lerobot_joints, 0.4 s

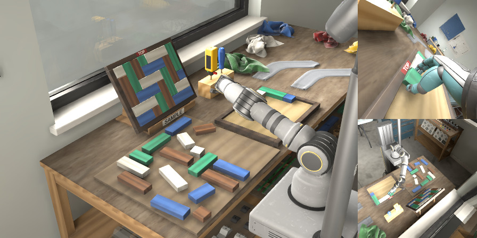R joints 0 71 -53 59 -1 45 74, 546 -377 38, -4 -26 -96, 0 -96 26, 39, tips 12 14 105, 18 65 105, 3 66 105. Torso joints 481. Base. Camera -294 1040 959, 55 -65 -52, -78 -63 -3
{"j1.pos": -0.1, "j2.pos": 70.8, "j3.pos": -53.3, "j4.pos": 58.8, "j5.pos": -1.5, "j6.pos": 44.8, "j7.pos": 74.3, "grip.pos": 49, "thumb_x.pos": 12.0, "thumb_y.pos": 13.5, "thumb_z.pos": 104.7, "index_x.pos": 17.6, "index_y.pos": 65.1, "index_z.pos": 105.4, "middle_x.pos": 3.2, "middle_y.pos": 65.6, "middle_z.pos": 105.1, "t1.pos": 481.2, "forward.pos": 0.0, "left.pos": 0.0, "turn_left.pos": 0.0}

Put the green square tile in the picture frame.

{"j1.pos": 1.9, "j2.pos": 71.7, "j3.pos": -52.9, "j4.pos": 56.3, "j5.pos": -1.3, "j6.pos": 45.2, "j7.pos": 73.5, "grip.pos": 63, "thumb_x.pos": 12.9, "thumb_y.pos": 7.2, "thumb_z.pos": 104.6, "index_x.pos": 17.5, "index_y.pos": 70.7, "index_z.pos": 105.4, "middle_x.pos": 3.2, "middle_y.pos": 70.0, "middle_z.pos": 105.1, "t1.pos": 481.1, "forward.pos": 0.0, "left.pos": 0.1, "turn_left.pos": 0.0}
